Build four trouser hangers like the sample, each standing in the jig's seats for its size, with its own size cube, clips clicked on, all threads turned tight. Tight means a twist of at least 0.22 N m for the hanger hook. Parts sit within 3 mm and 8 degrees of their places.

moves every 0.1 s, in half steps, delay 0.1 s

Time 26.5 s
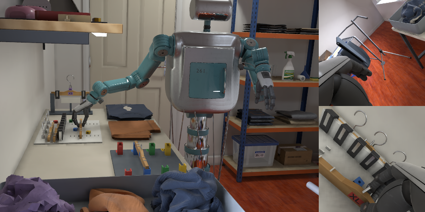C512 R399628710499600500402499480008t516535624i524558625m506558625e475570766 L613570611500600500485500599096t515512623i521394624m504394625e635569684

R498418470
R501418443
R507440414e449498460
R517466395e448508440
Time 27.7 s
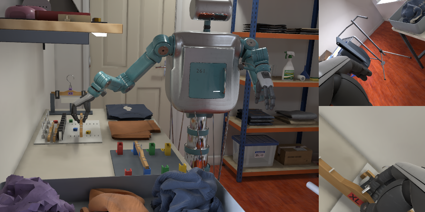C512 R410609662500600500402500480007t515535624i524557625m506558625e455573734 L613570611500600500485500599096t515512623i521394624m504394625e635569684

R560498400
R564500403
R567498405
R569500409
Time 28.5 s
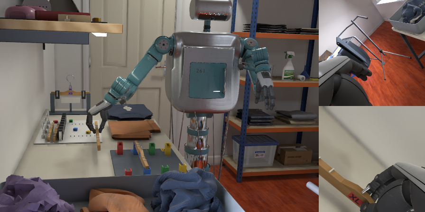C512 R438609619500600501402500480007t515535624i524557625m506558625e462575696 L613570611500600500485500599096t515512623i521394624m504394625e635569684

R578498416
R580498415
R582500417
R581504421
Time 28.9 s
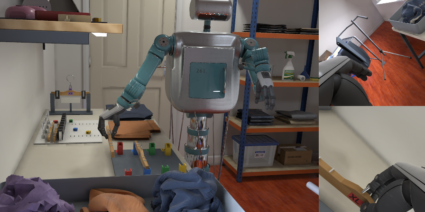C512 R455608601500600501402500480007t515535624i524557625m506558625e475573678 L613570611500600500485500599096t515512623i521394624m504394625e635569684

R564514433
R542524450
R521520473
R507508491
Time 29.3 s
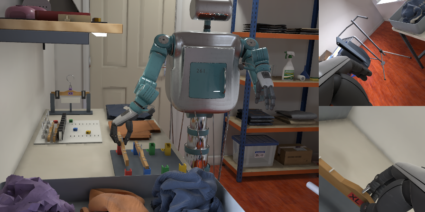C512 R468611587500600501402500480007t515535624i524557625m506558625e488566665 L613570611500600500485500599096t515512623i521394624m504394625e635569684

hold
hold
R500502500
R500506500498500500500
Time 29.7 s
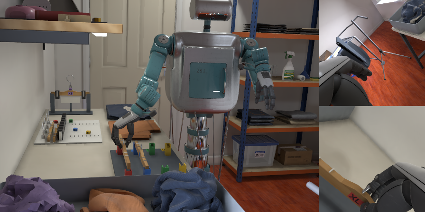C512 R469612586500600500402500480007t515535624i524557625m506558625e489566664 L613570611500600500485500599096t515512623i521394624m504394625e635569684

R500510502494500503500
R500512502495502505500
R500512502495502505500
R500512502
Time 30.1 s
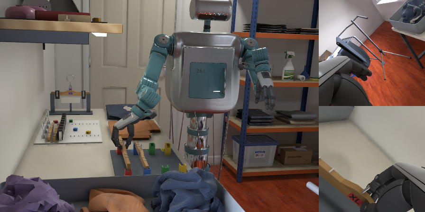C512 R469614586498600497402498481007t515535624i524557625m506558625e489567665 L613570611500600500485500599096t515512623i521394624m504394625e635569684

R500512502
R500510500
R502512500
R502512500
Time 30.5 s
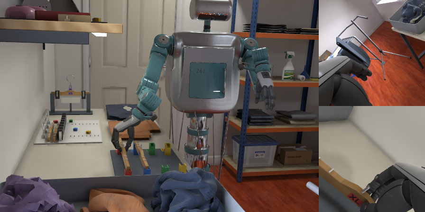C512 R469616586497600496402497481007t515535624i524557625m506558625e489568666 L613570611500600500485500599096t515512623i521394624m504394625e635569684

R500512500
R498508500
hold
hold
